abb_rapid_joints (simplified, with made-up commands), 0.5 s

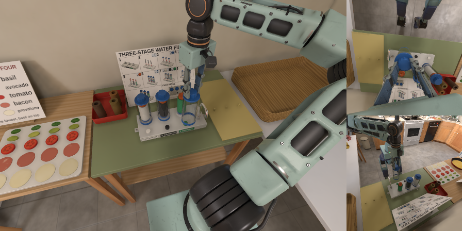R joints 76 61 109 114 -56 94 -157, 406 -71 303, -1 0 -100, -36 93 1, 36. Torso joints 385. Base. Head -15 52. Camera -7 115 715, 60 -16 -78, -26 -96 0
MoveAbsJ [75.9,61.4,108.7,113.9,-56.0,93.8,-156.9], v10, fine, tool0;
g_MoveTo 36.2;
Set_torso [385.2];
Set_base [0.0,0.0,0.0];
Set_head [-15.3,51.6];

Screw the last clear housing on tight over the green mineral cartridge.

MoveAbsJ [62.0,55.6,104.4,88.5,-55.0,103.1,-164.9], v300, fine, tool0;
g_MoveTo 25.7;
Set_base [-0.1,0.0,0.0];
Set_head [-15.2,51.5];
